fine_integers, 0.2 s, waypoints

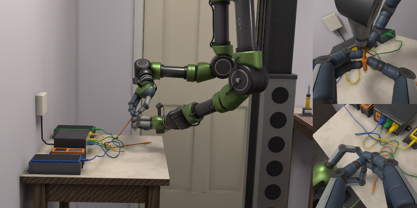R 407 -82 964, 35 55 -76, 76 -64 -10, 0, tips 0 -5 146, 12 3 147, -12 5 148. L 418 -68 920, 96 -26 -13, -30 -84 -45, 5, tips 0 11 129, 12 -11 131, -12 -10 130. Base. Camera 393 1846 1347, -4 -98 -17, -100 3 3
40693,-8195,96377,-24097,-10678,-8175,0,0,-479,14613,1151,346,14690,-1152,499,14770,41759,-6807,92024,-21198,8184,-19761,490,0,1146,12925,1152,-1077,13119,-1152,-1031,13035,0,0,0

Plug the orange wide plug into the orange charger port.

40695,-8174,96364,-24097,-10677,-8173,0,0,191,14315,1151,-25,14553,-1152,-144,14512,41736,-6824,91957,-21207,8194,-19748,1144,0,1546,12925,1151,-1478,13119,-1152,-1431,13035,-2,-1,0
